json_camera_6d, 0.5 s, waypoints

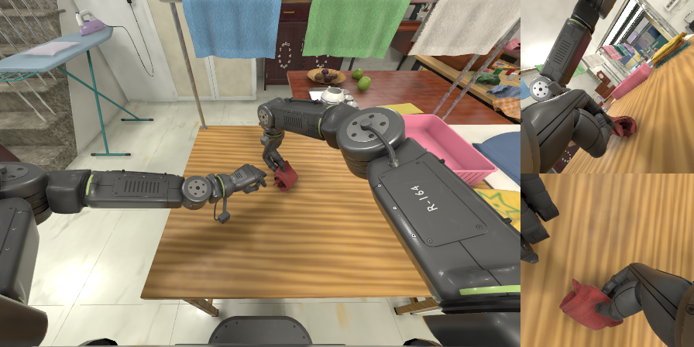R 69 -13 656, 55 79 27, -59 13 80, 10, tips 13 26 105, 18 48 105, 3 49 105, -10 43 103, -24 43 92. L 9 34 569, 52 28 81, -67 72 18, 0, tips 17 -37 68, 15 -41 105, 5 -37 62, -9 -34 56, -19 -32 50. Base. Head 0 48. Camera 1305, 0 -67 -75
{"right": {"position": [0.069, -0.013, 0.656], "rotation": [-0.593, 0.601, -0.536, -0.587, 0.132, 0.799], "gripper": 0.010, "thumb": [0.013, 0.026, 0.105], "index": [0.018, 0.048, 0.105], "middle": [0.003, 0.049, 0.105], "ring": [-0.010, 0.043, 0.103], "little": [-0.024, 0.043, 0.092]}, "left": {"position": [0.009, 0.034, 0.569], "rotation": [0.529, 0.638, -0.560, -0.671, 0.718, 0.184], "gripper": 0.000, "thumb": [0.017, -0.037, 0.068], "index": [0.015, -0.041, 0.105], "middle": [0.005, -0.037, 0.062], "ring": [-0.009, -0.034, 0.056], "little": [-0.019, -0.032, 0.050]}, "base": [0.000, 0.000, 0.000], "head": [0.001, 0.839]}

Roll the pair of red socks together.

{"right": {"position": [0.062, -0.023, 0.654], "rotation": [-0.592, 0.600, -0.537, -0.643, 0.049, 0.764], "gripper": 0.080, "thumb": [0.012, -0.008, 0.104], "index": [0.018, 0.086, 0.105], "middle": [0.004, 0.086, 0.105], "ring": [-0.012, 0.083, 0.104], "little": [-0.024, 0.084, 0.087]}, "left": {"position": [0.009, 0.034, 0.569], "rotation": [0.534, 0.632, -0.561, -0.664, 0.725, 0.185], "gripper": 0.000, "thumb": [0.017, -0.037, 0.067], "index": [0.015, -0.041, 0.105], "middle": [0.005, -0.037, 0.063], "ring": [-0.009, -0.033, 0.056], "little": [-0.019, -0.032, 0.051]}, "base": [-0.001, 0.000, -0.001], "head": [0.001, 0.839]}
